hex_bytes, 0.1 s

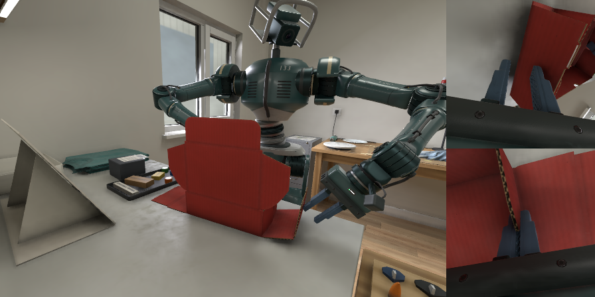R -70 302 620, -17 93 -34, -88 1 47, 2. L 231 264 470, -58 75 30, -67 -66 35, 27. Base. Camera 1127, 0 22 98, 100 -2 0

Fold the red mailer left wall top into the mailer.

800800800800800800FFF7FA8597F47867EC7FD6AC800800800
